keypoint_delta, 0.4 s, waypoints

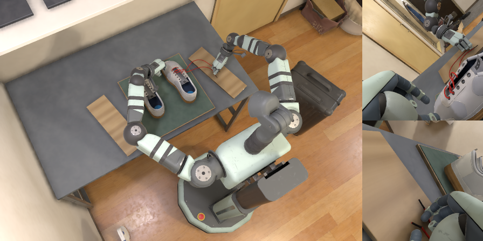R 297 1491 846, 0 100 0, -63 0 -77, 8, tips 15 25 90, 15 54 91, 5 36 62, -8 34 55. L -8 1341 749, 20 96 21, -59 29 -75, 9, tips 12 -24 105, 13 -55 106, 5 -36 62, -8 -34 55. Base. Camera 2260, 6 94 35, 100 -6 0

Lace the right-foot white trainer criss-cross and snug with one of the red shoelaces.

R500503501497501496503501503t500501500i500499501m500500501r500500500 L500500500502499503497501496t500500499i500500500m500500500r500500499 B500500500
